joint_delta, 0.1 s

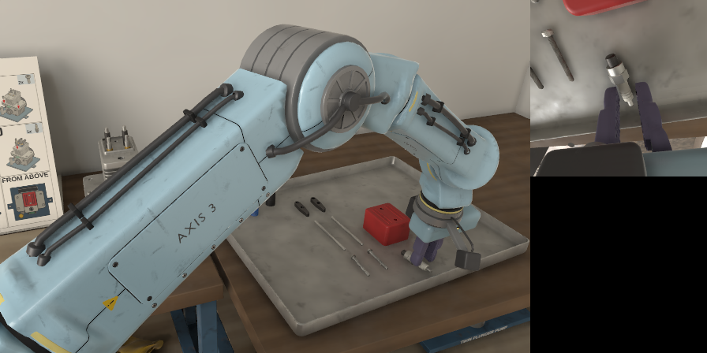R joints 70 55 -4 69 -4 64 -102, 287 -613 29, 14 1 -99, 8 -100 1, 17. Torso joints 477. Base. Camera -201 -146 507, 81 -33 -48, -36 -93 3

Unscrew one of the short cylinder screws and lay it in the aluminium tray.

R497489499500493518499500
